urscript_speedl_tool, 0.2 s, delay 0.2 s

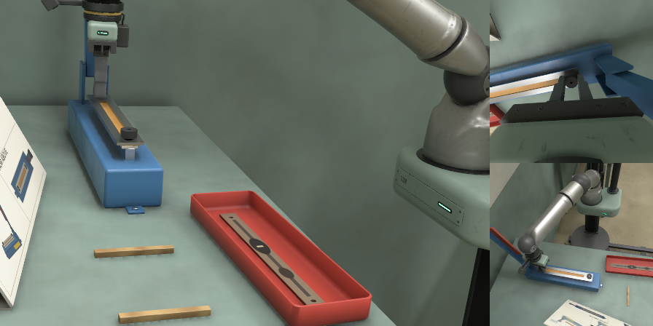R -225 318 1328, 0 100 0, -19 0 98, 24. Camera 422, 3 31 95, 100 -9 0

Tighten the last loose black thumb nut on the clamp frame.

speedl(in_tool([0.000, -0.001, 0.000, 0.00, 0.00, -0.03]), a=5)
rq_move(166)
